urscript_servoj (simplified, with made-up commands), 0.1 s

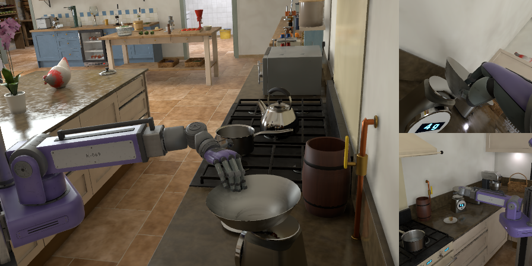R joints 35 95 35 -72 -63 76, 468 -507 1145, -6 -63 -77, -6 -77 64, 0, tips 18 44 121, 22 59 122, 3 58 123, -12 57 119, -27 56 107. Torso joints 681. Camera -102 -1290 1661, 47 81 -35, 85 -53 -7
servoj([0.6078, 1.6647, 0.035, -1.2521, -1.0915, 1.3334])
rq_move(255)
set_thumb([0.018, 0.044, 0.121])
set_index([0.022, 0.059, 0.122])
set_middle([0.003, 0.058, 0.123])
set_ring([-0.012, 0.057, 0.119])
set_little([-0.027, 0.056, 0.107])
set_torso([0.681])

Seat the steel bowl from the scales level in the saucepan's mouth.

servoj([0.6038, 1.7002, 0.037, -1.2560, -1.1008, 1.3100])
set_thumb([0.021, 0.079, 0.095])
set_index([0.020, 0.037, 0.113])
set_middle([0.005, 0.044, 0.116])
set_ring([-0.011, 0.053, 0.117])
set_little([-0.027, 0.059, 0.107])
